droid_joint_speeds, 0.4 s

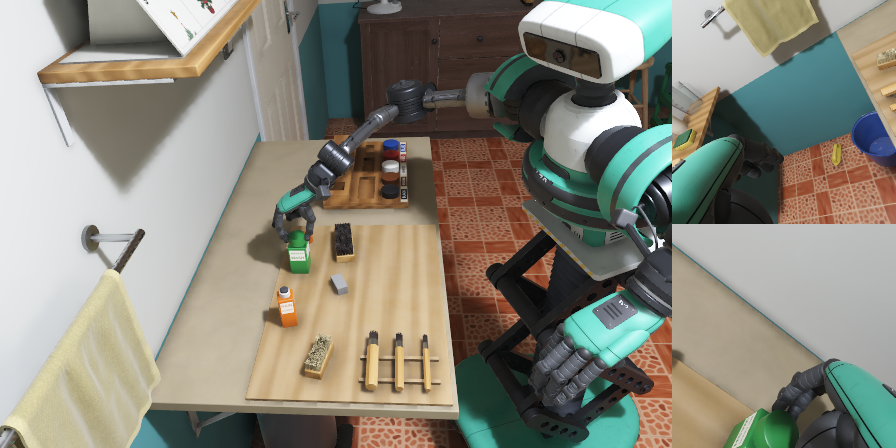R joints 80 49 -77 98 44 -76 71, 602 -222 108, 2 1 -100, 94 -34 1, 31, tips 15 23 124, 24 69 125, 7 69 125, -10 42 56, -22 42 51. L joints -8 53 59 134 75 -105 11, 332 419 264, 0 -1 -100, -100 2 0, 96, tips 15 12 123, 21 -106 124, 4 -106 126, -12 -107 122, -28 -104 102. Torso joints 240. Base. Camera 718 800 857, -17 -80 -58, -96 26 -8

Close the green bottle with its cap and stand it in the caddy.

[-0.02, -0.01, 0.00, -0.01, -0.02, 0.02, 0.00, 0.83, 0.000, 0.000, 0.000, 0.000, 0.000, 0.000, 0.000, 0.000, 0.000, 0.000, 0.000, 0.000, 0.000, 0.000, 0.000, 0.00, 0.01, 0.00, 0.00, 0.00, 0.00, 0.00, 0.00, 0.000, 0.000, 0.000, 0.000, 0.000, 0.000, 0.000, 0.000, 0.000, 0.000, 0.000, 0.000, 0.000, 0.000, 0.000, -0.001, 0.000, 0.000, 0.000]
